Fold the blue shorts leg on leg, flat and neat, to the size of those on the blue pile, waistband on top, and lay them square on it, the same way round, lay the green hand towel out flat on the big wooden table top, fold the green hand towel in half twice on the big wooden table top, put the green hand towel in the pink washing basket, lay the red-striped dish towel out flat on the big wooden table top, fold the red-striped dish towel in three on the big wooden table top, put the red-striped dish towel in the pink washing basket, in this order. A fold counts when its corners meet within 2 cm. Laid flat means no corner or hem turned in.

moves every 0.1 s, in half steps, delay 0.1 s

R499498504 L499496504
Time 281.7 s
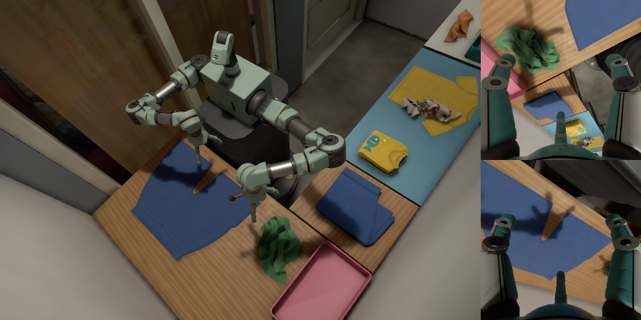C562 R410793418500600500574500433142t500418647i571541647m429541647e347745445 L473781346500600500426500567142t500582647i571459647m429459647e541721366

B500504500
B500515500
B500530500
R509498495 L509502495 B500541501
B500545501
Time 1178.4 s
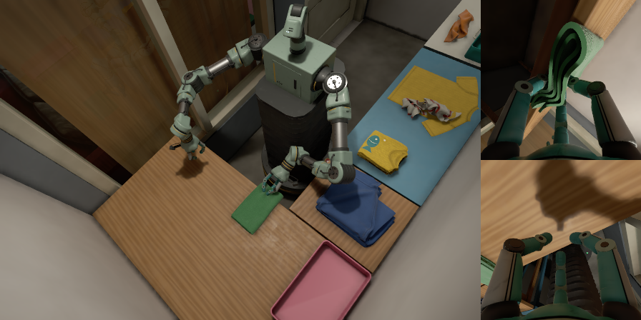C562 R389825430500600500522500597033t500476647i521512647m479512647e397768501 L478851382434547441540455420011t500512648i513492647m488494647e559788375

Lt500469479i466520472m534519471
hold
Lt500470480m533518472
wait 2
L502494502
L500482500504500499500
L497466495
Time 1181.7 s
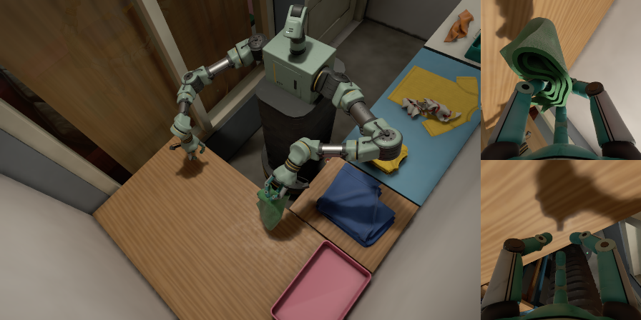C562 R389825430500600500522500597033t500476647i521512647m479512647e397769501 L489783349445567451533464413008t500510647i511492646m489494646e591733376

L550462454503500496500e542494517
L555464452
L557466451503498496500
L559470451
L557472449
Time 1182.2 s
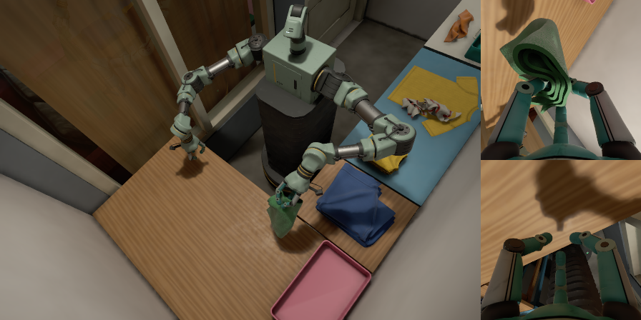C562 R390825430500600500522500597033t500476647i521512647m479512647e397769501 L501776338446569452533465413008t500510647i511492646m490494646e602734380

L557474449502500498500
L557478449503500496500
L557482451
L557488453
L557492453500498498500
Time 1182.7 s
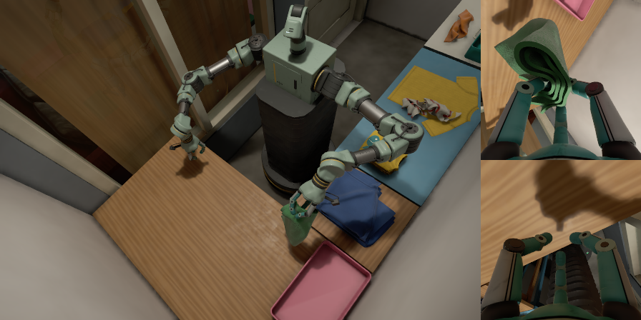C562 R390825430500600500522500597033t500476647i521512647m479512647e397769501 L513772326448571453532465412008t500510647i512492646m490494646e609738383

L557494453
L557494453
L558494455
L558494455e511506506
L560494455e509504506
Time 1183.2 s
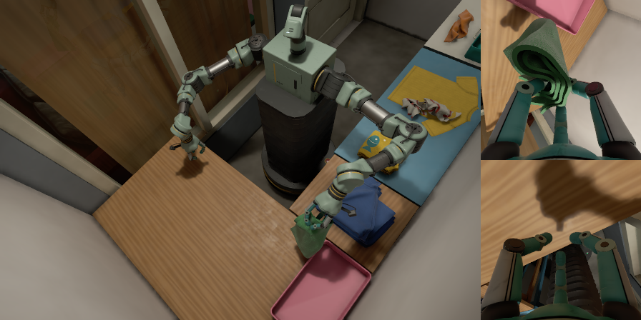C562 R390825430500600500522500597033t500476647i521512647m479512647e397769501 L526772315448571453533466412008t500510647i512492646m490494646e613741385

L558492455e506504503
L560494455e506508503
L560496455e498504498
L562496456e500502500
L560496455e494498497
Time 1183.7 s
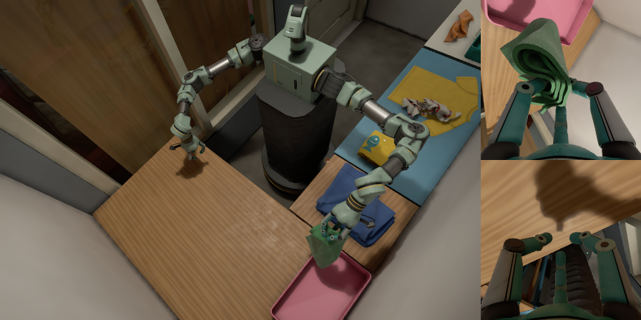C562 R390825430500600500522500597033t500476647i521512647m479512647e397769501 L539772305448571453533466412008t500510647i512492646m490494646e615743386

L556494459
L551496464
L539494474
L529494483
L515496492
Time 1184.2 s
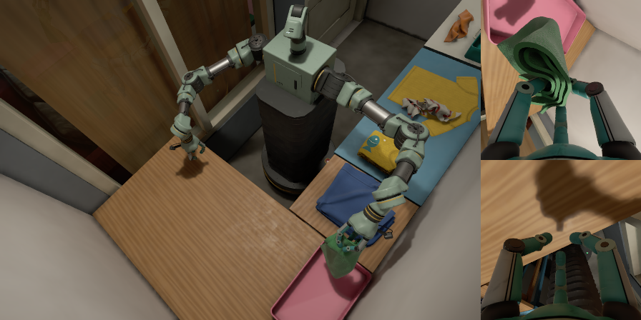C562 R390825430500600500522500597033t500476647i521512647m479512647e397769501 L549771297448571453533466412008t500510647i512492646m490494646e614743385

hold
hold
hold
hold
hold
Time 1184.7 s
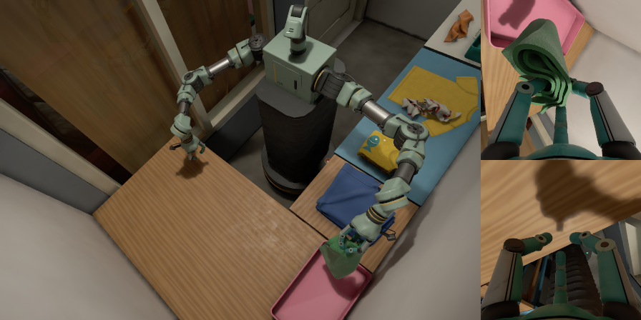C562 R389825430500600500522500597033t500476647i521512647m479512647e397769501 L550771296448571453533465412008t500510647i512492646m490494646e614743385

L499494506
hold
hold
hold
hold
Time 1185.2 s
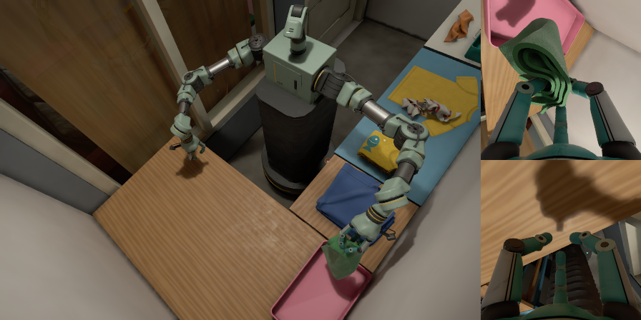C562 R390825430500600500522500597033t500476647i521512647m479512647e397769501 L550771296448571453533465412008t500510647i511492646m490494646e614743385

hold
hold
hold
hold
hold
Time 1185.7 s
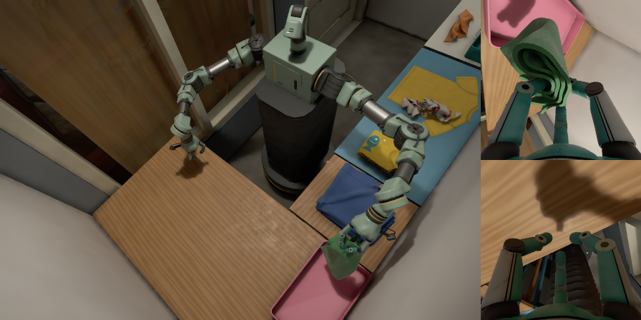C562 R390825430500600500522500597033t500476647i521512647m479512647e397769501 L550771296448571453533465412008t500510647i511492646m490494646e614743385

hold
hold
hold
hold
hold
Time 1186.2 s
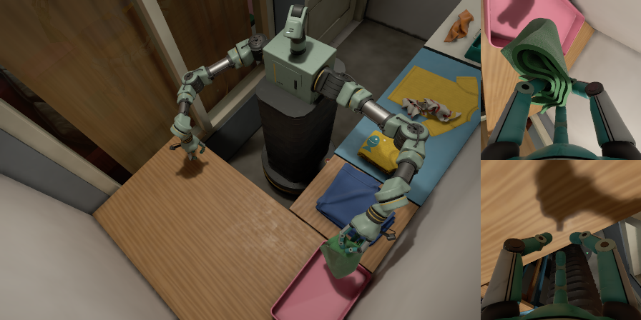C562 R390825430500600500522500597033t500476647i521512647m479512647e397769501 L550771296448571453533465412008t500510647i511492646m490494646e614743385

hold
hold
hold
hold
hold
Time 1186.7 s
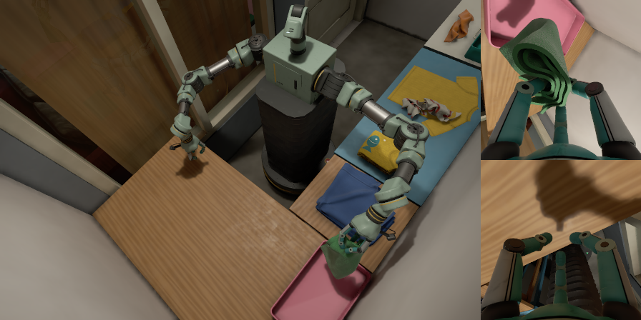C562 R390825430500600500522500597033t500476647i521512647m479512647e397769501 L550771296448571453533465412008t500510647i511492646m490494646e614743385

hold
hold
hold
hold
hold
